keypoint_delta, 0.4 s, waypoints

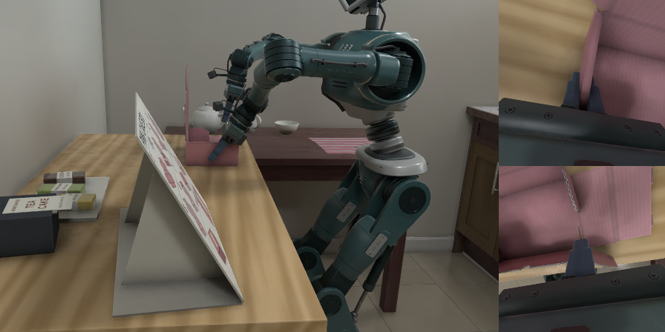R -73 306 1613, -25 97 -7, -12 4 99, 0. L -97 374 1370, -59 81 -5, -10 0 100, 9. Base. Camera 405, 1 28 96, 100 -3 0

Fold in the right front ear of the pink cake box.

R553509527560503479559508488 L504504502500500489499500506 B500500500
